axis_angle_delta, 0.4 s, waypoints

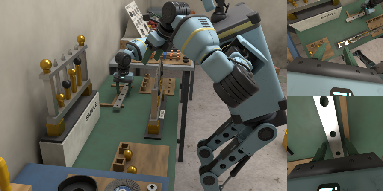R 597 -133 21, 0 -1 -100, 100 1 0, 57. L 381 339 396, 41 -29 -86, -57 -82 0, 56. Base. Camera 264 1311 718, 13 -89 -44, -99 -15 0

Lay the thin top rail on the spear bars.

right position: 0.0 0.0 -0.1; rotation: -0.95 -0.11 0.30 0.1; gripper: 1.7
left rotation: 1.00 0.00 0.01 0.1
base: 0.0 0.0 0.0
